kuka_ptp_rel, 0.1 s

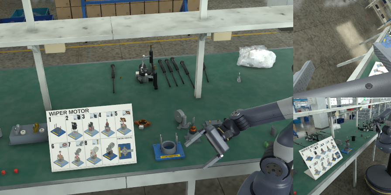R joints -2 -11 134 80 47 5, 330 172 295, 47 74 -48, 60 13 79, 110. Torso joints 505. Base. Camera -80 1131 1200, 47 -71 -53, -84 -54 -2

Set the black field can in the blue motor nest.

PTP_REL {A1 -1.23, A2 -1.02, A3 -0.65, A4 -4.02, A5 -4.02, A6 -2.65}
